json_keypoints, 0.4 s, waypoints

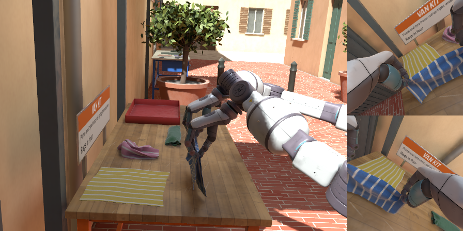R 864 -155 1028, 10 0 -100, 100 1 10, 0, tips 22 51 152, 30 69 154, 6 66 153. L 863 77 1028, 10 1 -99, -99 0 -10, 0, tips 22 -52 152, 30 -70 155, 6 -66 153. Base. Camera 963 1219 1459, -1 -97 -26, -100 -1 4
{"right": {"points": [852.6, -154.5, 1147.8, 854.1, -154.6, 1027.4, 874.0, -154.5, 1029.3], "thumb": [22.2, 51.0, 151.9], "index": [30.1, 69.3, 154.3], "middle": [5.8, 65.9, 152.6]}, "left": {"points": [851.0, 76.5, 1147.9, 853.1, 77.4, 1027.5, 873.0, 77.4, 1029.5], "thumb": [21.8, -51.7, 151.7], "index": [29.7, -70.0, 154.6], "middle": [5.9, -65.7, 152.7]}, "base": [0.0, 0.0, 0.000]}

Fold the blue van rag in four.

{"right": {"points": [851.2, -154.6, 1162.4, 854.1, -154.9, 1042.0, 874.0, -154.7, 1044.2], "thumb": [23.1, 63.8, 146.9], "index": [29.8, 58.2, 150.1], "middle": [5.9, 64.1, 151.7]}, "left": {"points": [850.5, 76.3, 1163.6, 852.7, 77.5, 1043.2, 872.8, 77.5, 1045.3], "thumb": [23.1, -64.3, 147.2], "index": [29.6, -58.0, 150.6], "middle": [6.1, -63.9, 152.0]}, "base": [0.1, -0.2, 0.000]}
